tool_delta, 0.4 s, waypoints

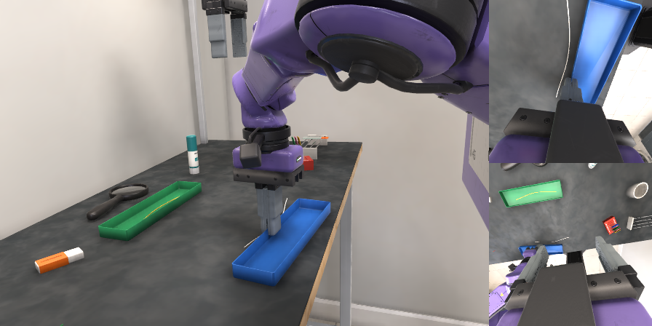R -27 -18 786, 0 100 0, 35 0 94, 94. L 26 248 557, 0 100 0, 89 0 -46, 0. Camera 270, -2 26 97, 100 6 0

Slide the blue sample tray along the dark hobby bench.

R500500500 L500500500501500500523
